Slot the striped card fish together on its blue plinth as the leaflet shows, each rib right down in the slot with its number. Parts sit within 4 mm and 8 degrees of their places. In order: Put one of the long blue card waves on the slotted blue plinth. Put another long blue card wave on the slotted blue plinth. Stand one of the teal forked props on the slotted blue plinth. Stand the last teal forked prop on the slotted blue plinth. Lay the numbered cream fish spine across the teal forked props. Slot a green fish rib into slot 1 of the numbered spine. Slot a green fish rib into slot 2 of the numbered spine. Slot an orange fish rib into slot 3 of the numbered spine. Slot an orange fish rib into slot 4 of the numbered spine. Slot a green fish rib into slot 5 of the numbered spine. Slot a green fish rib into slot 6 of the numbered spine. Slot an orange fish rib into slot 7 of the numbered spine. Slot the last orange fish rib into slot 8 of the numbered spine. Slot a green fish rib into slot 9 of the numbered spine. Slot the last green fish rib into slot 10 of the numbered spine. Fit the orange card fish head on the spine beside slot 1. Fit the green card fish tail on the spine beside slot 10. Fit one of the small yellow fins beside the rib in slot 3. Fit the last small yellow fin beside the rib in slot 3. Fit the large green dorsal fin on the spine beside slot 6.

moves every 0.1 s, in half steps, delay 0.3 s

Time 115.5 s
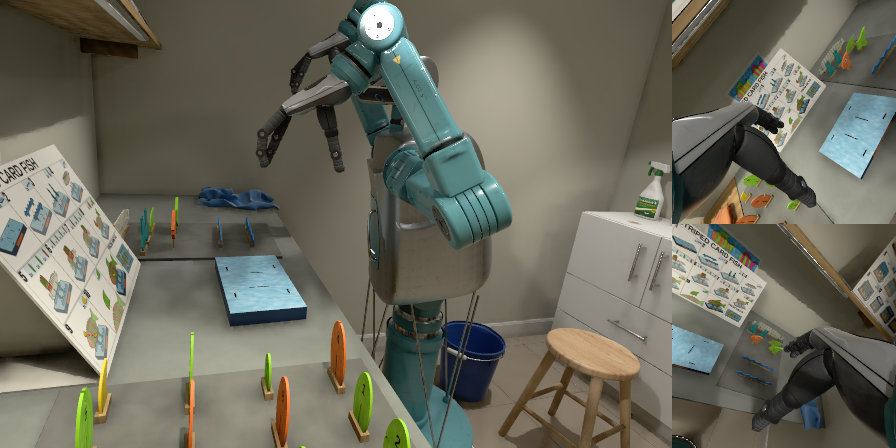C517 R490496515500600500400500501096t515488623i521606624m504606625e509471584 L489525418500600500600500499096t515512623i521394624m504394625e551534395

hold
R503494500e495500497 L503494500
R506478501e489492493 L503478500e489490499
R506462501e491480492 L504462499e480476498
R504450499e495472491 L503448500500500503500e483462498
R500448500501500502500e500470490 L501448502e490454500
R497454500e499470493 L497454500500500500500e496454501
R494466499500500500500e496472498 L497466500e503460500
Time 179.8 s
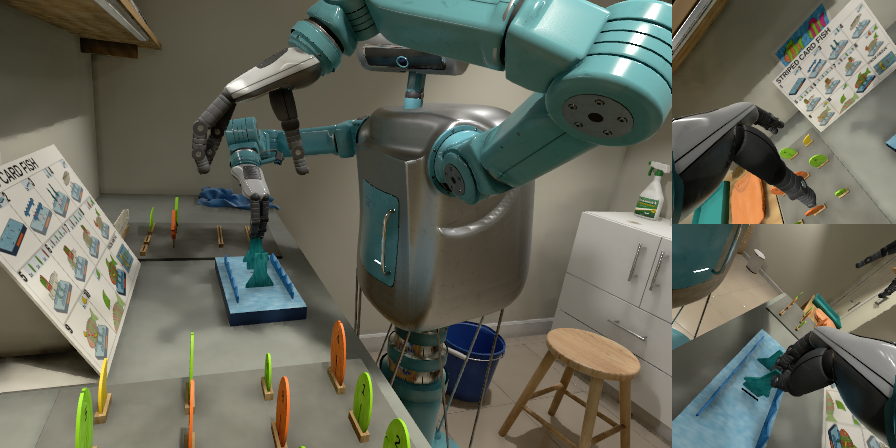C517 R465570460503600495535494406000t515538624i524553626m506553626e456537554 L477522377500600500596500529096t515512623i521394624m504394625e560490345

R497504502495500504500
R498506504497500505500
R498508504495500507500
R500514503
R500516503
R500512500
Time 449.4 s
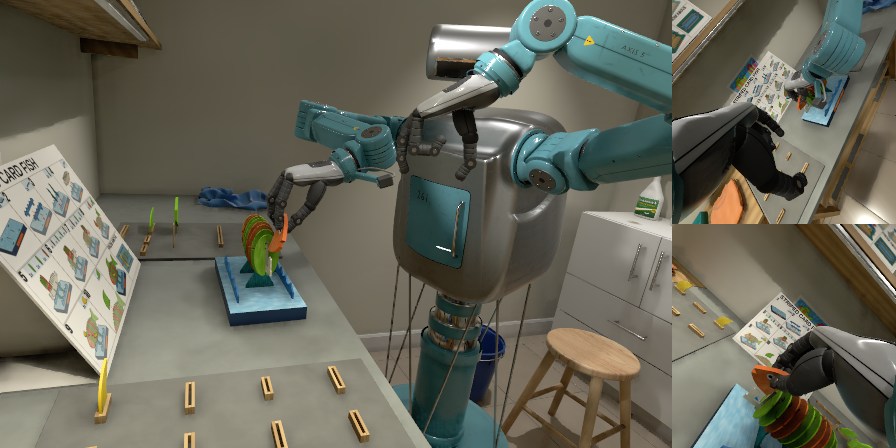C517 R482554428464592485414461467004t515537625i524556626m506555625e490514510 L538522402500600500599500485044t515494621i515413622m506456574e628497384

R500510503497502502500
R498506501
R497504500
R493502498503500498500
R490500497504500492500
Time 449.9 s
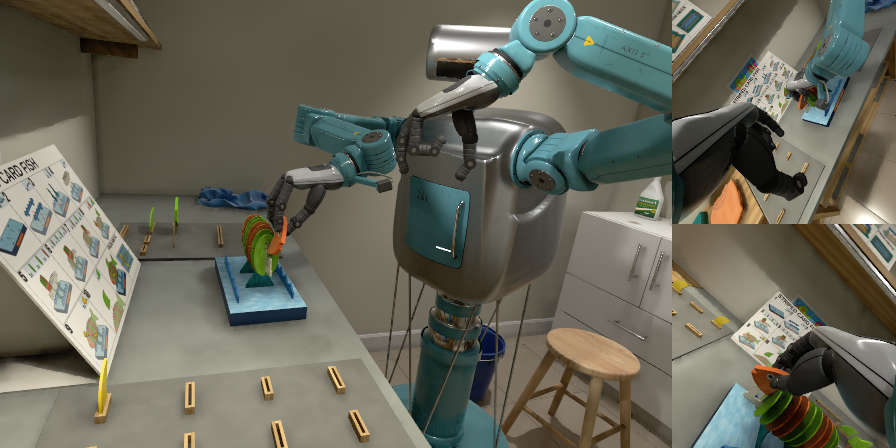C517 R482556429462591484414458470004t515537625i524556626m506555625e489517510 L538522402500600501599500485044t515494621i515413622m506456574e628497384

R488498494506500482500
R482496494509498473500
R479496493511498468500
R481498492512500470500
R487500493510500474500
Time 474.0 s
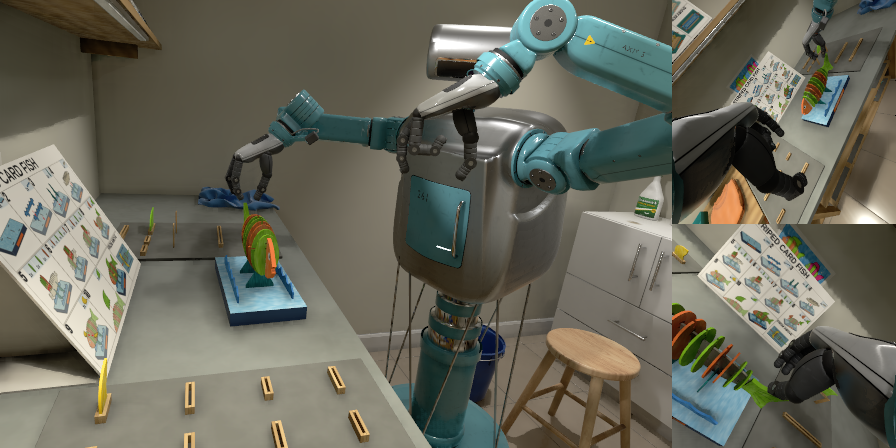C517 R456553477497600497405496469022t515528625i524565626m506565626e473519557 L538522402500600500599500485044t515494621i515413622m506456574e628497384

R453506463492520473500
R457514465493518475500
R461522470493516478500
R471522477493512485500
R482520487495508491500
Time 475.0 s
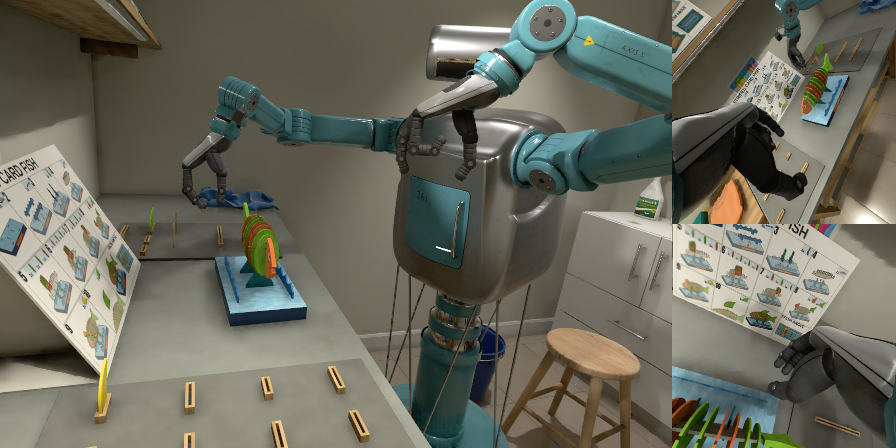C517 R440556463529594484404528491022t515528625i524565626m506565626e475521540 L538522402500600500599500485044t515494621i515413622m506456574e628497384

B510506506
B521511513
R499504496502500499500 B532517521
B541523527
B547527531
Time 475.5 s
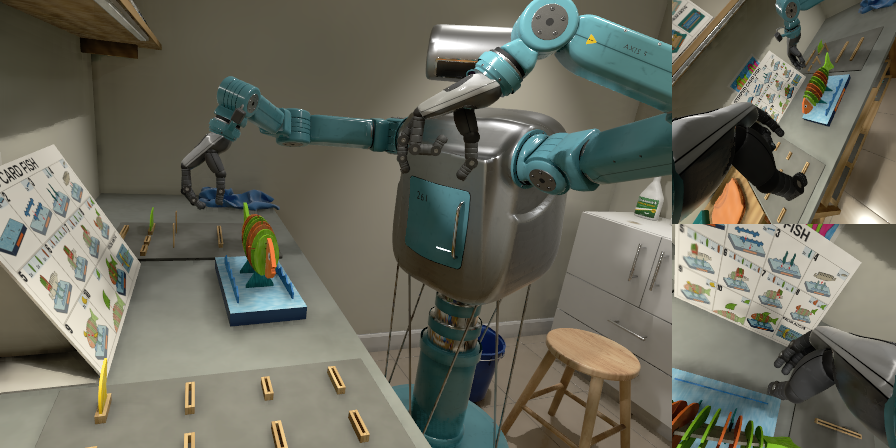C517 R440556459529594484404528490022t515528625i524565626m506565626e472521534 L538522399500600500599500486044t515494621i515413622m506456574e628497380

B552530534
B555532536
R499500498 B555532537
B553531536
B549528533
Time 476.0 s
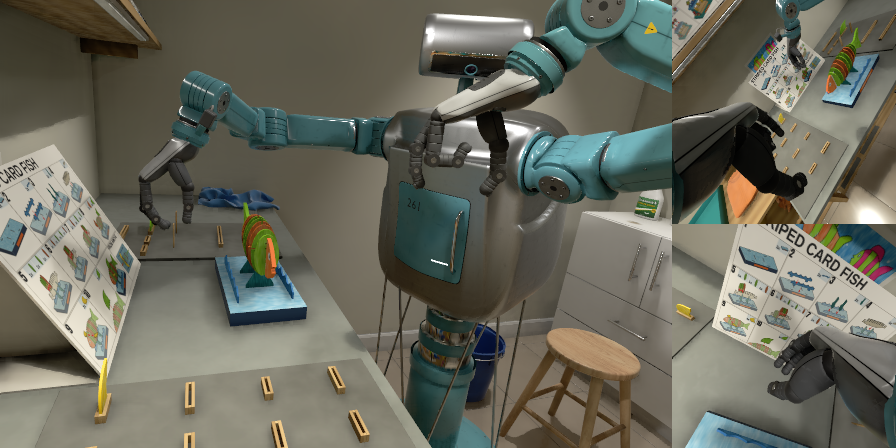C517 R434556416531594488406528479022t515528625i524565626m506565626e457521491 L538522368500600500600500498044t515494621i515413622m506456574e630497358

B543524528
B534519522
B525514516
B514508510
hold
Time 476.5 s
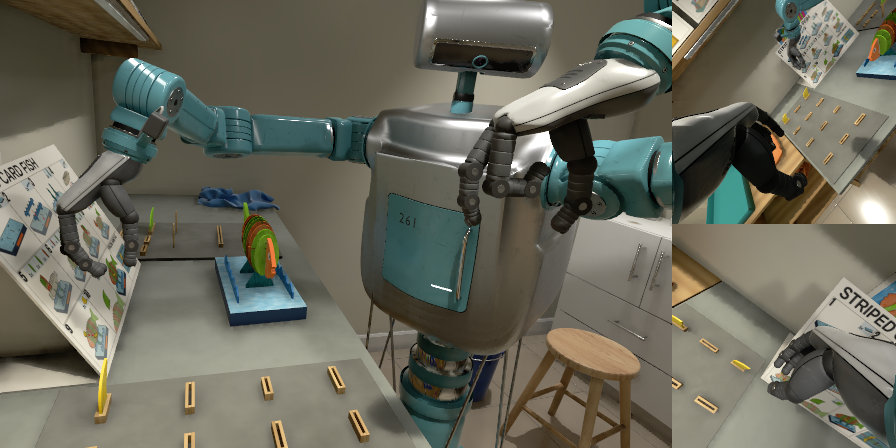C517 R434557368532594493410528468022t515528625i524565626m506565626e448521449 L543522333500600501600500510044t515494621i515413622m506456574e635497337

hold
hold
hold
hold
hold
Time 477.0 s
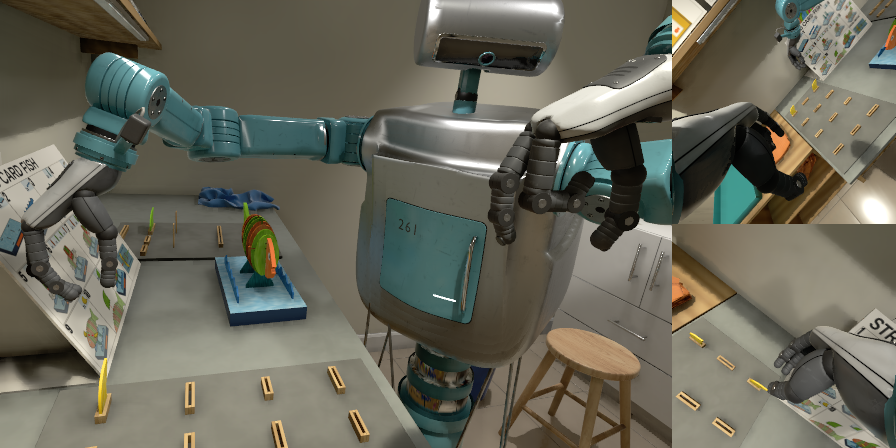C517 R435556360532594493410528466022t515528625i524565626m506565626e447521443 L545522328500600500599500512044t515494621i515413622m506456574e637497334

hold
R498516501
R498536501
R496562501
R494580502
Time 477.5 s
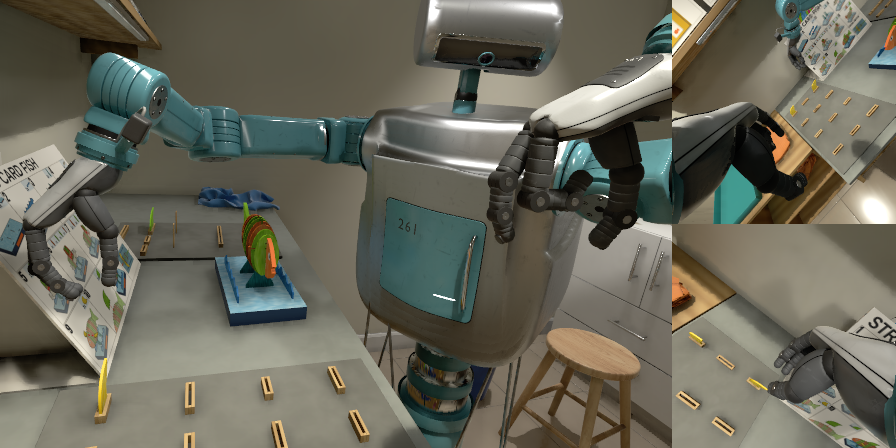C517 R435557360532594493410528466022t515528625i524565626m506565626e447522443 L545522327500600500599500512044t515494621i515413622m506456574e637497334

R496586501500502500500
R498576497
R501554494
R502532496500500500500
R502514499
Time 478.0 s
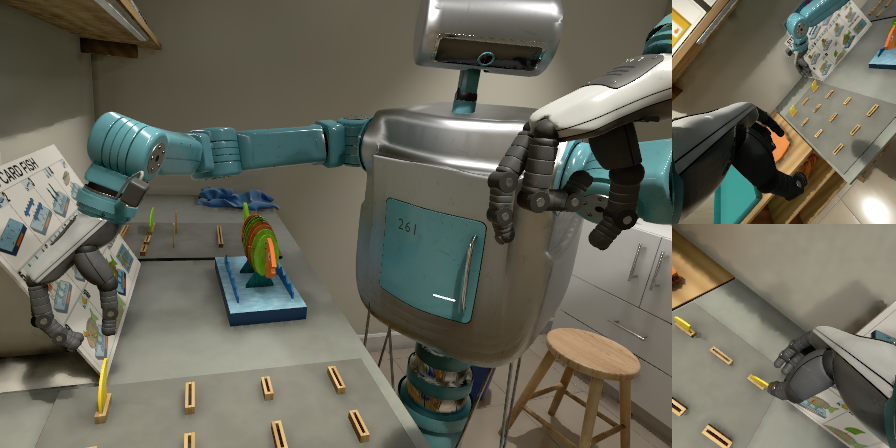C517 R434576360533594493410529466022t515528625i524565626m506565626e447531445 L545522327500600500599500512044t515494621i515413622m506456574e637497334

hold
R500500500
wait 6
Rt499489500i497490499m498487497
Ri497483494m498484492
Ri497483493m499484491
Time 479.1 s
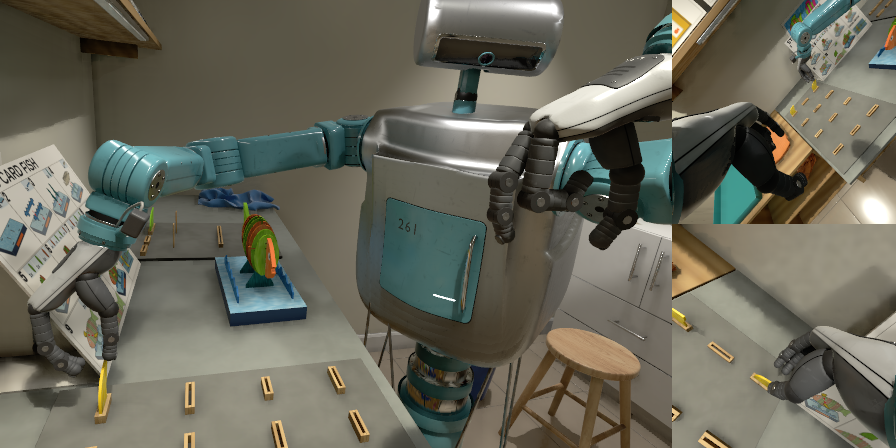C517 R434581359533594493410529466022t515528625i524565626m506565626e448534444 L545522327500600500599500512044t515494621i515413622m506456574e637497334

Ri499487494m501488492
Ri499492495
hold
hold
hold
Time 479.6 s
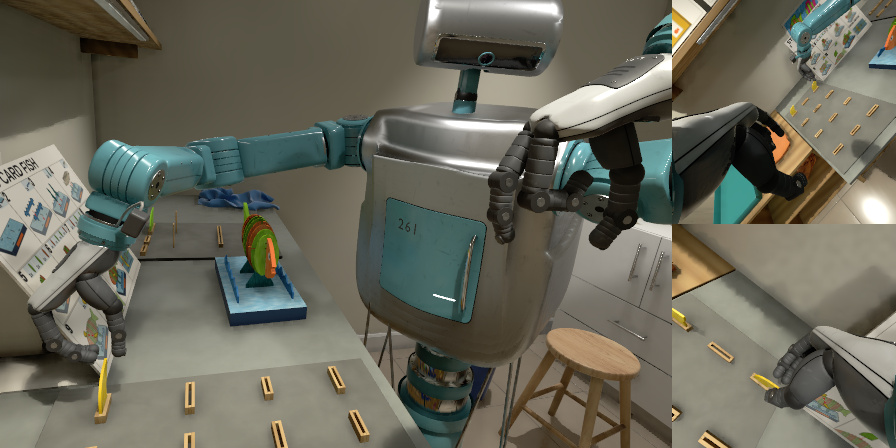C517 R434581359533594493410529466011t514518625i520543617m505544615e448534444 L545522327500600500599500512044t515494621i515413622m506456574e637497334

hold
R500506500t500499500
R502514499
R502522496
R502528496499502498500
R502530496e503506498
R502528496500500500500e503504495
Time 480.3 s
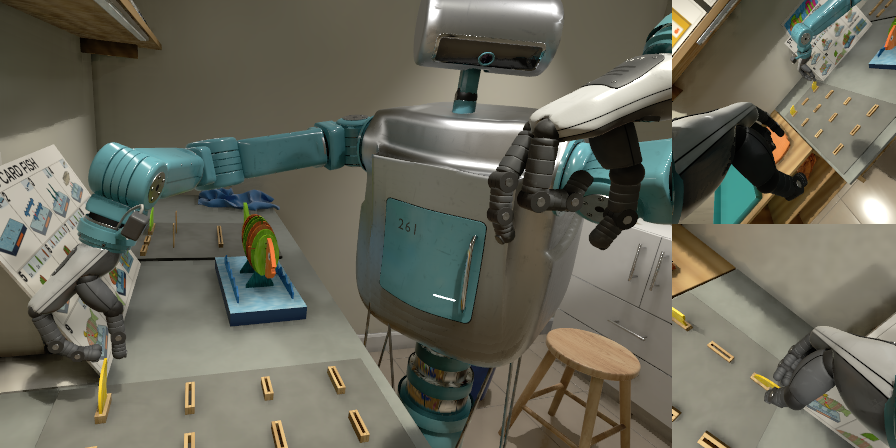C517 R434582359533594493410529466010t514517625i520541615m505543614e448535444 L545522327500600500599500512044t515494621i515413622m506456574e637497334

R501520494
R500516497
hold
hold
R500500500
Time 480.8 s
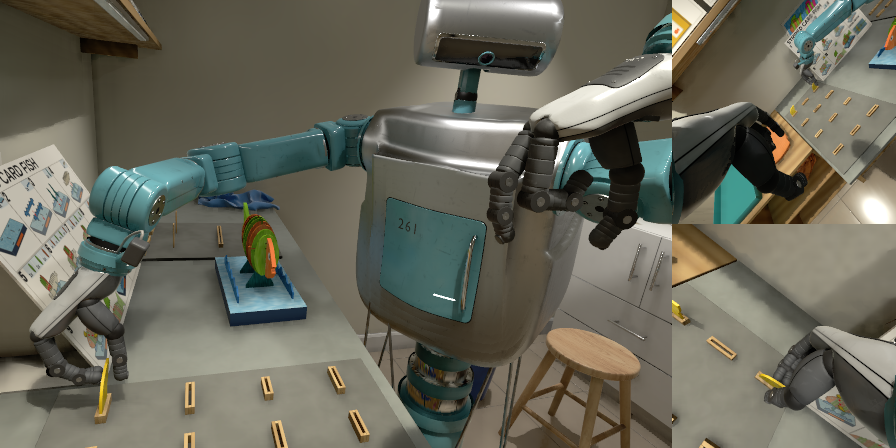C517 R434589358533594493410529467010t514517625i520541615m505543614e449537443 L545522327500600500599500512044t515494621i515413622m506456574e637497334

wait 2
Rt499501500
Rt499503500
hold
Rt500503500
Rt500503500
hold
Rt500503500
hold
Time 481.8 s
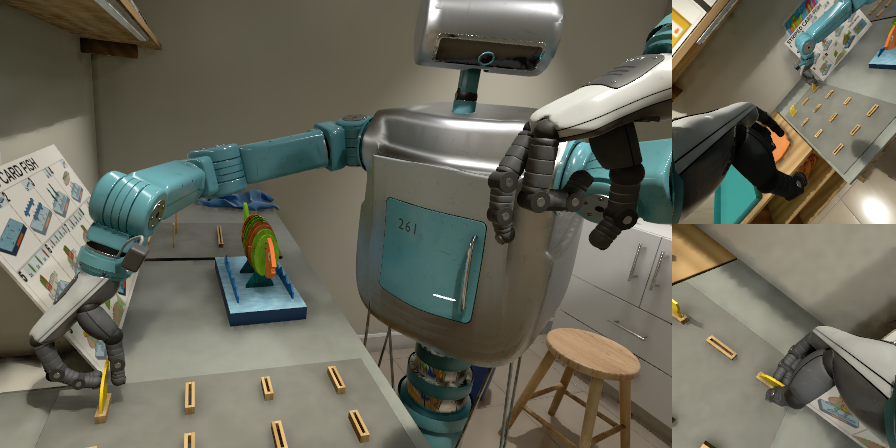C517 R434590358533594493410529467006t513521625i520541615m505543614e449537443 L545522327500600500599500512044t515494621i515413622m506456574e637497334

Rt500503500
hold
Rt501503500
Rt501503500
Rt501503500
Rt500503500
Ri500499500
Rt500503500
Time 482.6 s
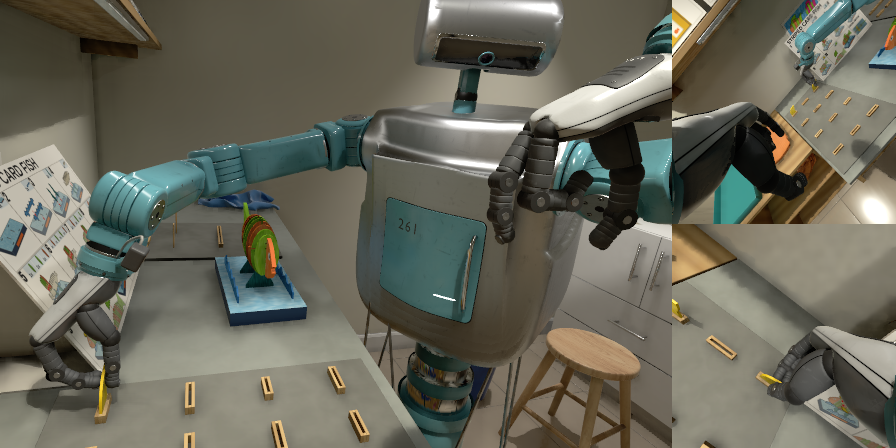C517 R434590358533594493410529467000t514527625i520541615m505543614e449537443 L545522327500600500599500512044t515494621i515413622m506456574e637497334

Rm500501500
hold
hold
R500498500
R500492500m500499499
R500484500
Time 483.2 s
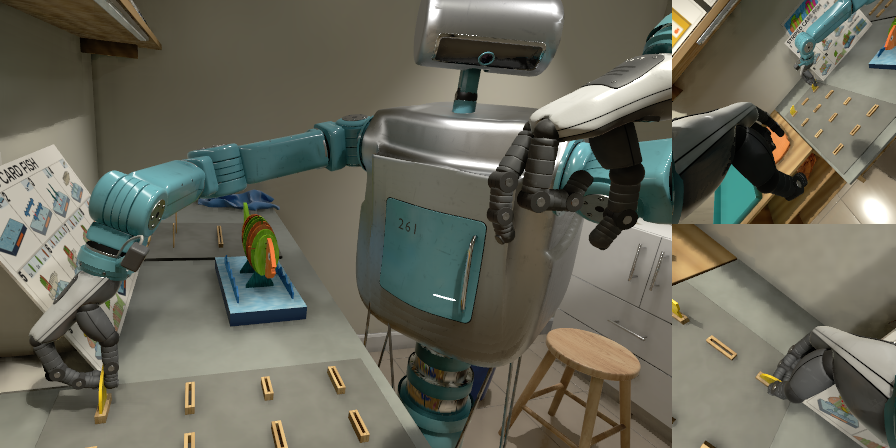C517 R434590358533594493410529467000t514528625i520541616m505543614e449537443 L545522327500600500599500512044t515494621i515413622m506456574e637497334

R500476500
R500464500
R500452500
R500438500
R500426500
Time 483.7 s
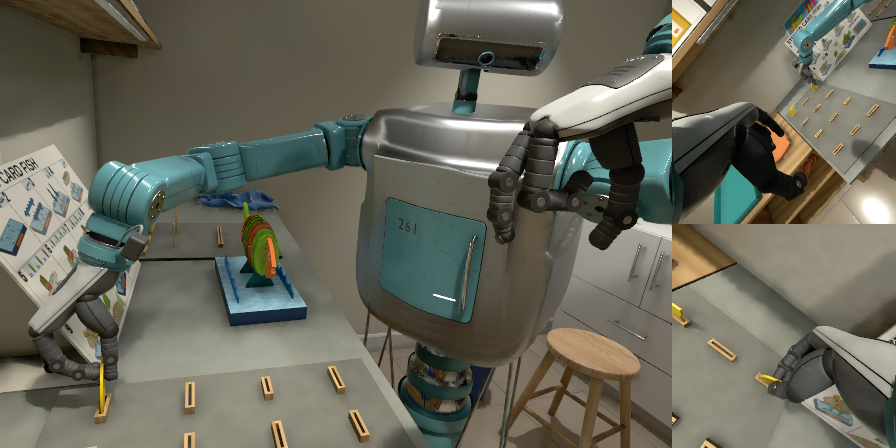C517 R434585358533594493410529467000t514528625i520541616m505543614e449535443 L545522327500600500599500512044t515494621i515413622m506456574e637497334

R500422500
R500424500
R500442500
R500464500
R500484500
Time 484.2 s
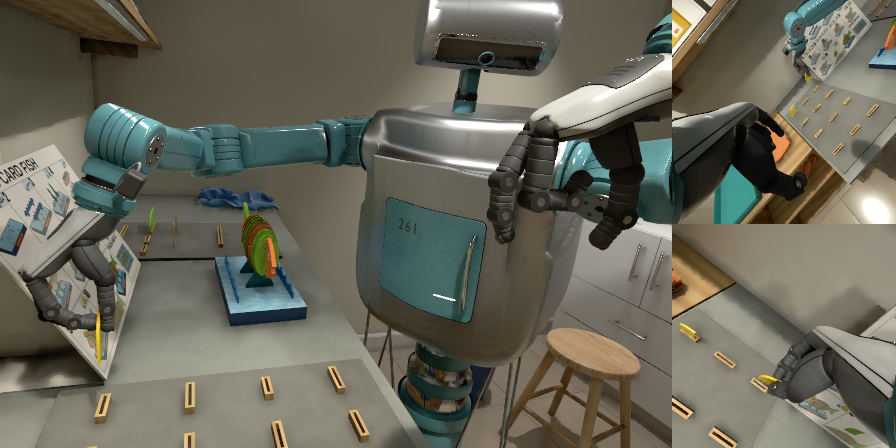C517 R434566358533594492410529467000t514528625i520541616m505543614e448526442 L545522327500600500599500512044t515494621i515413622m506456574e637497334

hold
R500498500
hold
hold
B498501497
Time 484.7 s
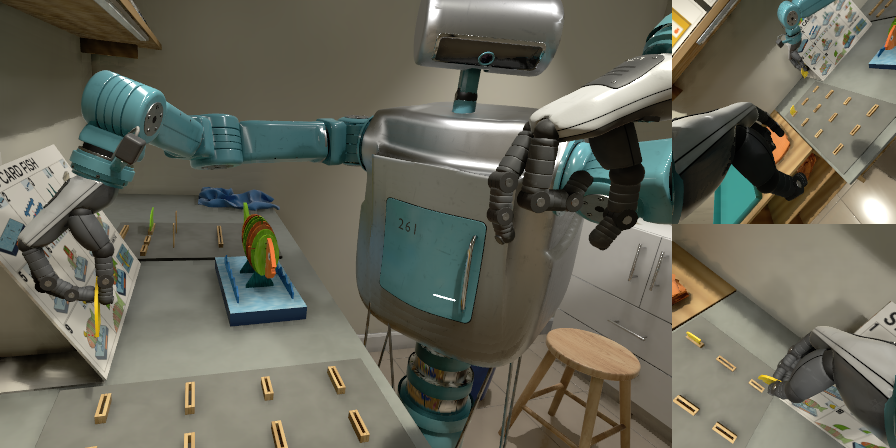C517 R434561358533594493410529467000t514528625i520541616m505543614e448524441 L545522327500600500599500512044t515494621i515413622m506456574e637497334

B493506486
B487513472
R503498500 B480521458
B475527446
B471531437
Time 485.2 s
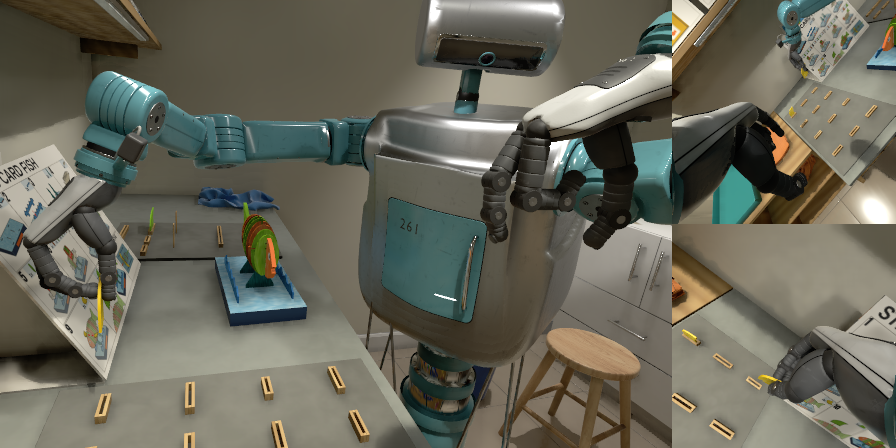C517 R434561362533594492409529469000t514528625i520541616m505543614e449524444 L543522328500600500600500509044t515494621i515413622m506456574e636497333

B468534431
B467535428
B468535428
B469534432
B472530438
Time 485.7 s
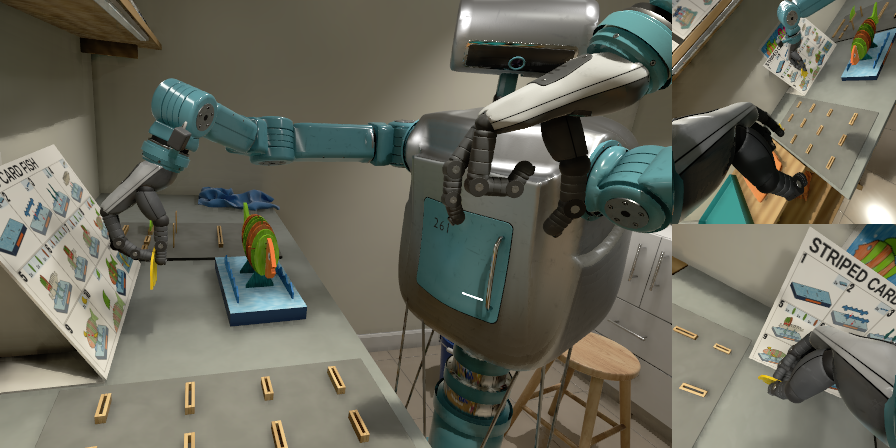C517 R440561398530594484405529493000t514528625i520541616m505543614e476524475 L537522338500600500599500484044t515494621i515413622m506456574e627497319

B476525447
B482519459
B488513473
B494506488
hold
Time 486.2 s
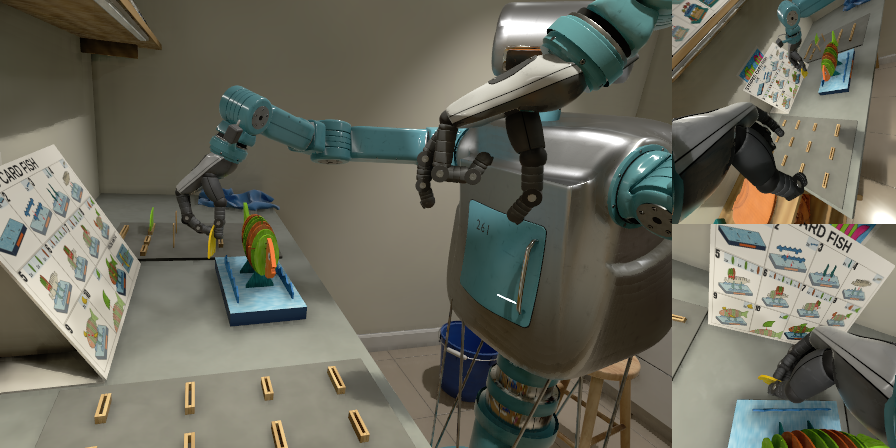C517 R452561427525594478405529514000t514528625i520541616m505543614e503524494 L534522348500600500593500463044t515494621i515413622m506456574e617497310

hold
hold
hold
hold
hold
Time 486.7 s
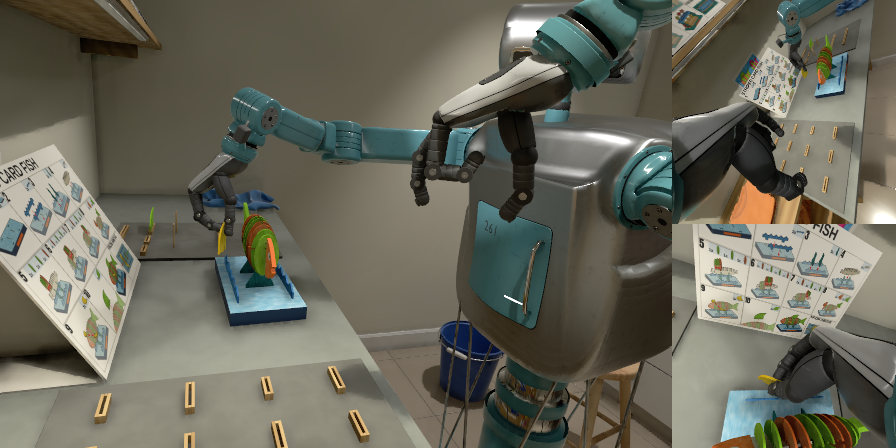C517 R453561430525594477406529516000t514528625i520541616m505543614e506524496 L533522348500600501592500461044t515494621i515413622m506456574e616497309

hold
Re499482506
Re499464508
Re500454510
Re501452504
Re504452505
Re506450501
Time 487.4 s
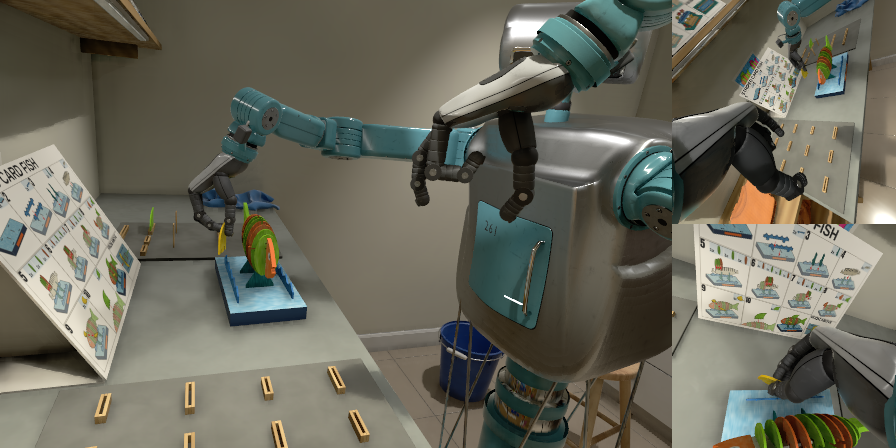C517 R453561430525594477406529516000t514528625i520541616m505543614e506518497 L533522348500600501592500461044t515494621i515413622m506456574e616497309

Re506448495
Re509448493
Re511452491
Re509458485
Re513456484
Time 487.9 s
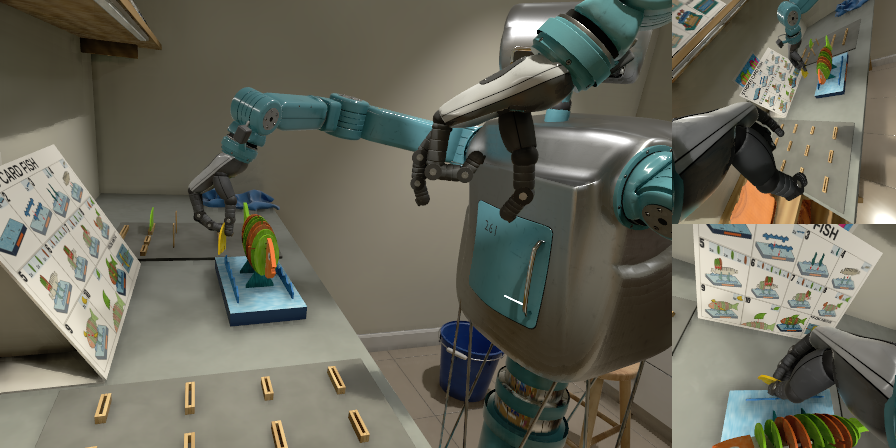C517 R453561430525594477406529516000t514528625i520541616m505543614e508505496 L533522348500600501592500461044t515494621i515413622m506456574e616497309

Re514456479 Le500500500
Re518456478
Re513468477
hold
hold
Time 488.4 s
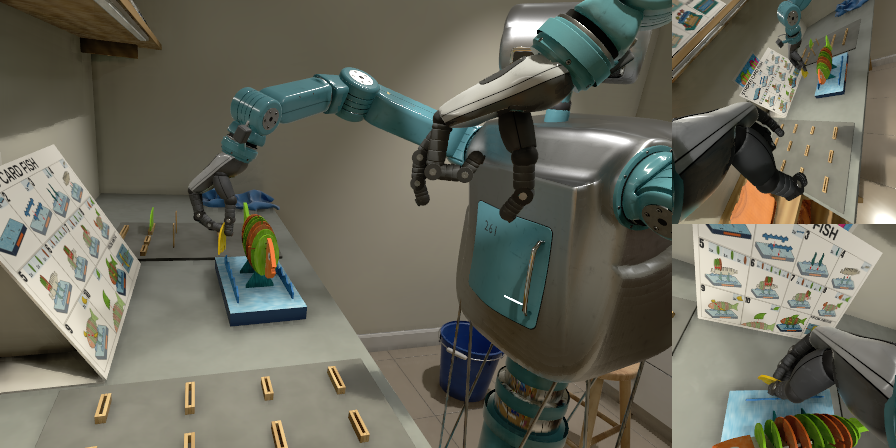C517 R453561430525594477406529516000t514528625i520541616m505543614e510496493 L533522348500600501592500461044t515494621i515413622m506456574e616497309

hold
R501494502498496501500
R505486503496490501500
R509474505492480503500e499500544
R511464507488472504500e495510558
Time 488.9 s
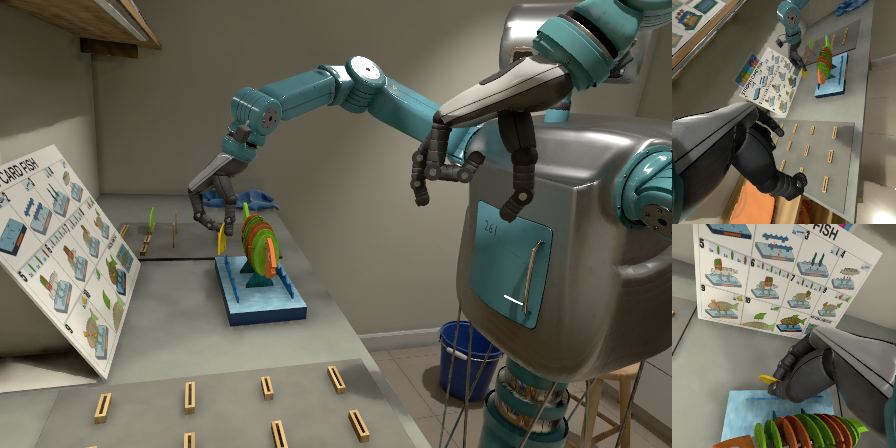C517 R453561430525594477406529516000t514528625i520541616m505543614e512491491 L533522348500600501592500461044t515494621i515413622m506456574e616497309

R512456508487468506500e497510561
R513454510487466506500
R515454509487464506500
R515456509485466507500
R515458509483468508500
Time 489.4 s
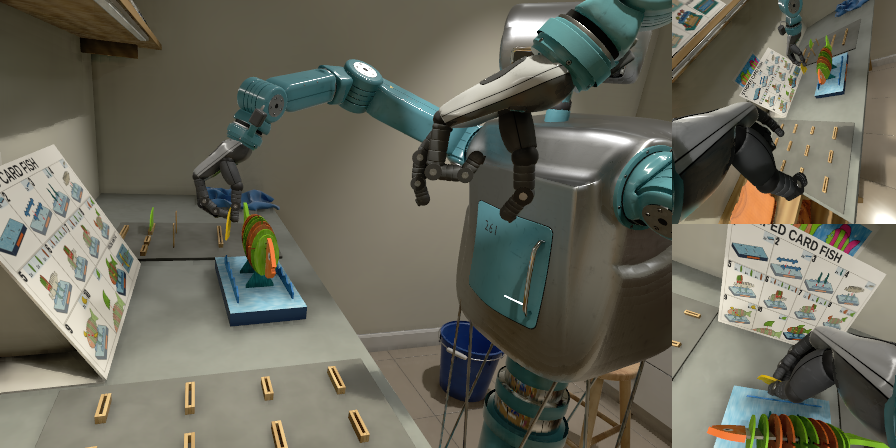C517 R455554431526593475404526496000t514528625i520541616m505543614e512492501 L533522349500600501592500461044t515494621i515413622m506456574e616497309

R517460509483468511500
R517462509482470512500
R517462509480470513500
R516466510480470513500
R517472512478472515500
